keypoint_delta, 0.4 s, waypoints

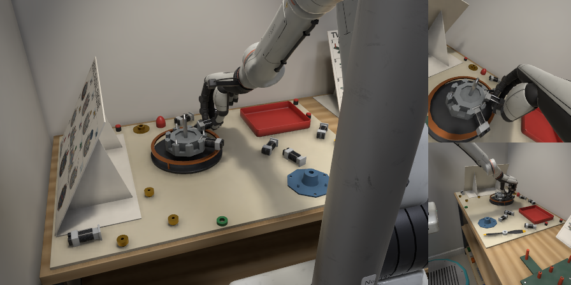R -17 525 997, -21 97 14, -38 -21 90, 17, tips 22 46 176, 34 83 177, 9 86 178, -15 61 79, -31 60 72. Base. Camera 628, -1 52 86, 100 2 0

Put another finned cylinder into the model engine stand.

R500500495494497513506503486t500521493i499492497m499489495r500500500l501499501
